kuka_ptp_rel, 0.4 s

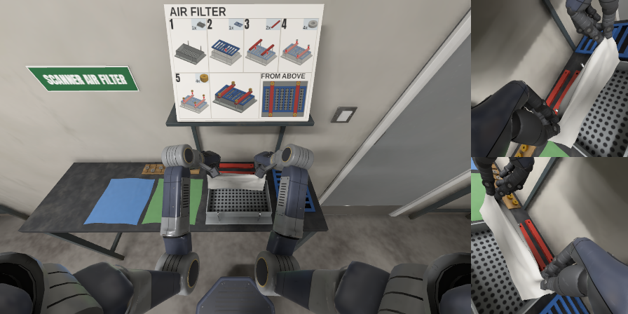R joints -45 29 49 100 -1 -89 -37, 508 -103 232, 0 0 -100, 87 49 0, 0, tips 13 39 126, 20 52 126, 5 52 127, -13 47 122, -28 49 109. L joints -30 24 27 99 6 -88 -27, 510 88 232, 0 0 -100, -86 51 0, 0, tips 16 -36 125, 21 -49 125, 4 -49 125, -13 -47 121, -28 -49 109. Torso joints 791. Base. Head 0 49. Camera 112 -2 789, 66 0 -75, 0 -100 0

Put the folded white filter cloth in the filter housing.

R: PTP_REL {A1 -0.02, A2 0.09, A3 -0.08, A4 -0.06, A5 -0.12, A6 0.00, A7 0.06}
L: PTP_REL {A1 0.09, A2 -0.02, A3 0.06, A4 0.00, A5 0.10, A6 -0.02, A7 -0.11}
SET_base({forward -0.1, left -19.5, turn_left -0.01})
